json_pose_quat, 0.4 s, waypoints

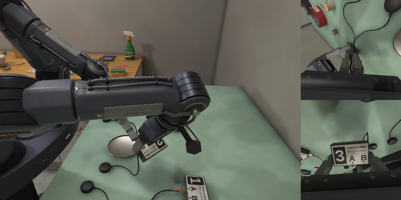R 548 -82 106, -42 30 -86, -57 -82 -1, 84. L 505 -88 123, 66 -45 -60, -13 72 -69, 8. Camera 640 -515 467, -18 87 -46, 98 21 1
{"right": {"position": [0.548, -0.082, 0.106], "rotation": [0.083, -0.919, 0.288, 0.255], "gripper": 0.084}, "left": {"position": [0.505, -0.088, 0.123], "rotation": [0.308, -0.188, 0.874, -0.326], "gripper": 0.008}}

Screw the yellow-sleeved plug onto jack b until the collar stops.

{"right": {"position": [0.547, -0.082, 0.106], "rotation": [0.082, -0.919, 0.287, 0.256], "gripper": 0.072}, "left": {"rotation": [0.310, -0.192, 0.872, -0.328], "gripper": 0.023}}
